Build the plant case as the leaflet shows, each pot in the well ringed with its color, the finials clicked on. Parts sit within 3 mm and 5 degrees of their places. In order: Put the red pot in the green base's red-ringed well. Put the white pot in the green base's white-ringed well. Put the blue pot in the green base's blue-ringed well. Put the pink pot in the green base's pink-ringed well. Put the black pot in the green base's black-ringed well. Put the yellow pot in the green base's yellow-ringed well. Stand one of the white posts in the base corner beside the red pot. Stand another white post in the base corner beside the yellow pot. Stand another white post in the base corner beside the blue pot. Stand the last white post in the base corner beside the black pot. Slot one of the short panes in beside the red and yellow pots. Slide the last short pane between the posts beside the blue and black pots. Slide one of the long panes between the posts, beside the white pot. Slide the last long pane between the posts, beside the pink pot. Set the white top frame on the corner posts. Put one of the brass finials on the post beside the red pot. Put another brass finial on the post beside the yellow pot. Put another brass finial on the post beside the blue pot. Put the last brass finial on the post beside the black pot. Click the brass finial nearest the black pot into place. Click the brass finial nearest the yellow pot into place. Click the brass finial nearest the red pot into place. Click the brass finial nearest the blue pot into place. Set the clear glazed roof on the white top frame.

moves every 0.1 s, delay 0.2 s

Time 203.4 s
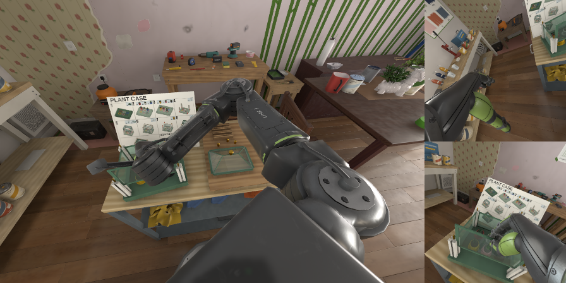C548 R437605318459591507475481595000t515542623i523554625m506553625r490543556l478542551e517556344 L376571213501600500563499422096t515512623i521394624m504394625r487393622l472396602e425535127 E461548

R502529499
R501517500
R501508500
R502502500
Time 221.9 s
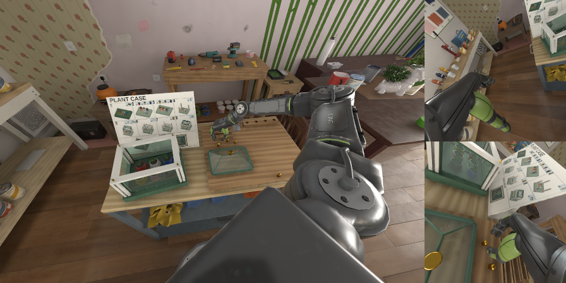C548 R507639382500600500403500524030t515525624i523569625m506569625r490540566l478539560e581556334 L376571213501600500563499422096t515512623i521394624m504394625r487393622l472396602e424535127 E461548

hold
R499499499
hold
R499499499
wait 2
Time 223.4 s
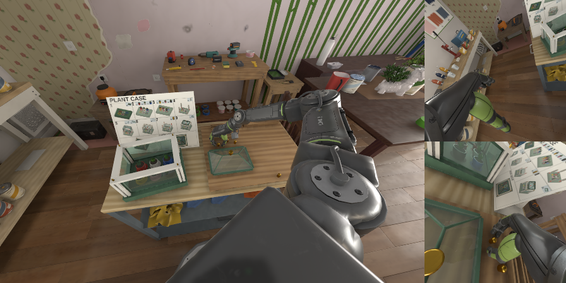C548 R507650382501600500403501524030t515525624i523569625m506569625r490540566l478539560e577561336 L376571213501600500563499422096t515512623i521394624m504394625r487393622l472396602e425535127 E461548

Rt500512500i500488500m500488500
Rt500507500i500493500m500493500
Rt500505499i500498499m500498499r500500498l501500499
Rt500503500i500496500m500497500r500500499l501500500
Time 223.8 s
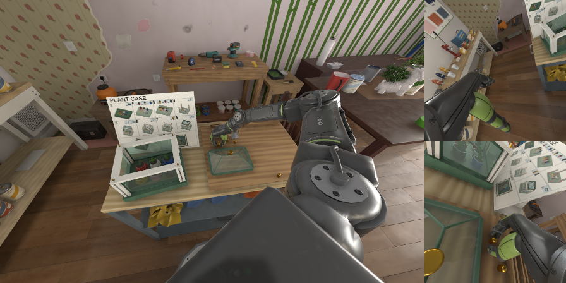C548 R507650382501600500403501524015t515532624i524562626m507562626r490540566l478539560e577561337 L376571213501600500563499422096t515512623i521394624m504394625r487393622l472396602e424535127 E461548

Rt500502499i500497499m500497499
Rt500504499i500496499m500496499r500500498l500500498
Rr500500497
Rt500505499i500498500m500498500l500500497
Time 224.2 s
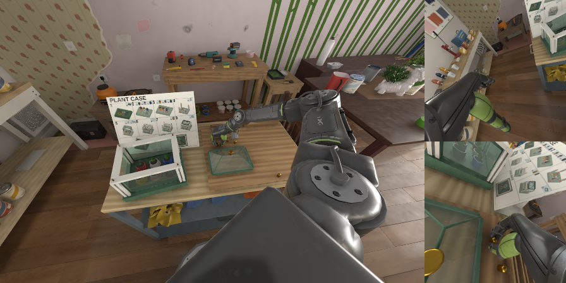C548 R507650382501600500403501524009t515534624i524558625m507559625r490540565l479539559e577561337 L376571213501600500563499422096t515512623i521394624m504394625r487393622l472396602e424535127 E461548

Rr500500497l501500498
R500499499r500500497l501501498
Rt500503499m500497499l500501498
Rr500501499
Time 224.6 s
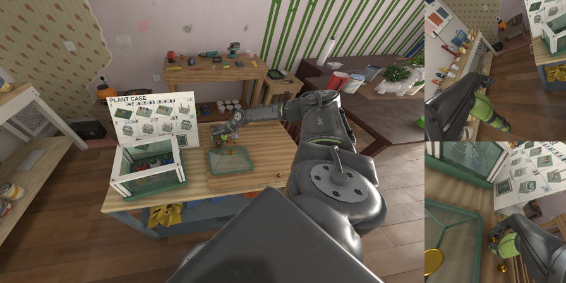C548 R507650382501600500403501524008t515536624i524558625m507558625r490540562l479539556e577561337 L376571213501600500563499422096t515512623i521394624m504394625r487393622l472396602e424535127 E461548

R500497500
R499484499m499498499
R497469497
R489458493e510481496
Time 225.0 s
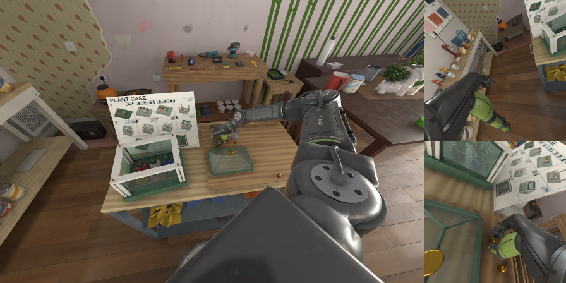C548 R507649382501600500403501524008t515535624i524558625m507558625r490541560l479540554e577560336 L376571213501600500563499422096t515512623i521394624m504394625r487393622l472396602e424535127 E461548

R481453487e507481497
R473454483e501484498
R468459480
R463466478
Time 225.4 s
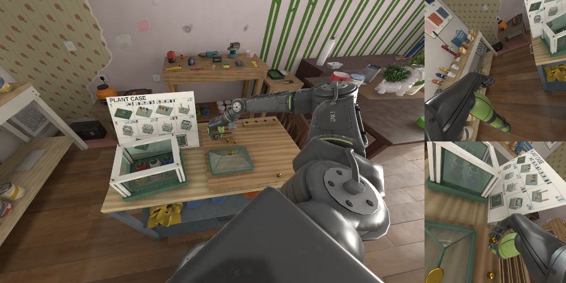C548 R501631378501600500403501524008t515535624i524558625m506558625r490541560l479540554e581554335 L376571213501600500563499422096t515512623i521394624m504394625r487393622l472396602e424535127 E461548

R459470477
R456474478
R454477478e468485514
R452481479e463484514
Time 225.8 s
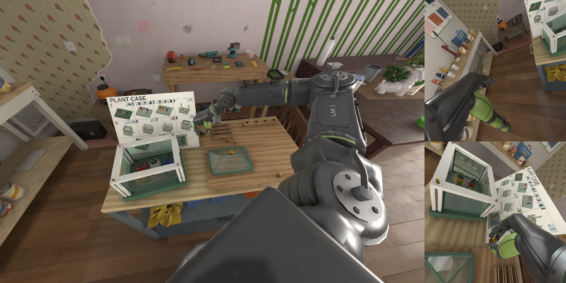C548 R484617369501600500403501524008t515535624i524558625m506558625r490541560l479540554e577548337 L376571213501600500563499422096t515512623i521394624m504394625r487393622l472396602e424535127 E461548

R451484480e459485513
R450486481e456486511
R449487483e454487508
R449490486e450492506
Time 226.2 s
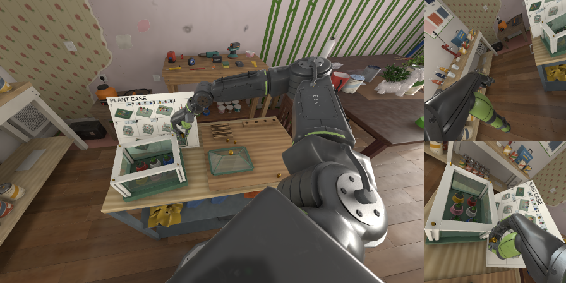C548 R463609359501600500403501524008t515535624i524558625m506558625r490541560l479540554e561542343 L376572213501600500563499422096t515512623i521394624m504394625r487393622l472396602e425535127 E461548

R448492487e449494503
R448494488e448497500
R447497490e448499496
R447499492t501504499i499497499e447503493
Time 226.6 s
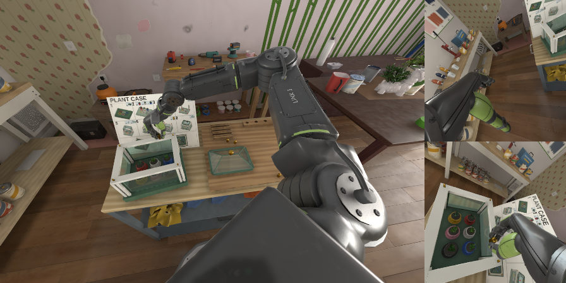C548 R440605353501600500403501524008t515535624i524558625m506558625r490541560l479540554e540537345 L376572213501600500563499422096t515512623i521394624m504394625r487393622l472396602e425535127 E461548

R447500494e448508490
R450502496r499501499e450511487
R454504498l500500499e454512484
R462504500t500505499
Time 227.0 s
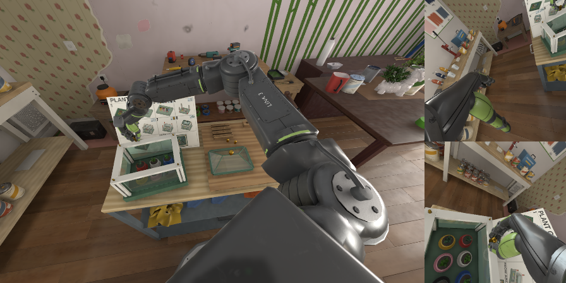C548 R416605350501600499403501524008t515535624i524558625m506558625r490541560l479540554e517539342 L376572213501600500563499422096t515512623i521394624m504394625r487393622l472396602e425535127 E461548

R470504501501500501500
R480504502
R488502501
R495500501
